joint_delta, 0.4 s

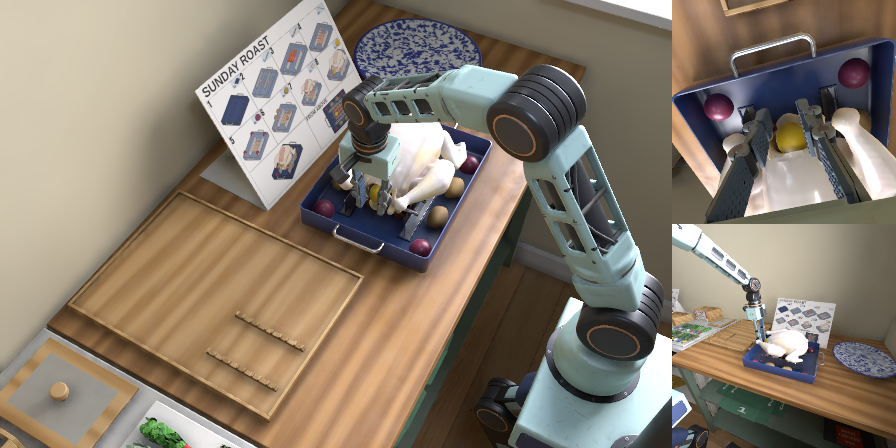R joints -4 28 -21 101 4 51 -110, 509 -140 109, 0 -12 -99, 100 4 0, 33. Torso joints 352. Base. Camera 124 677 1148, 31 -55 -78, -87 -49 0

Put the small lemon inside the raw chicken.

R325516418540335459714494 B500500500
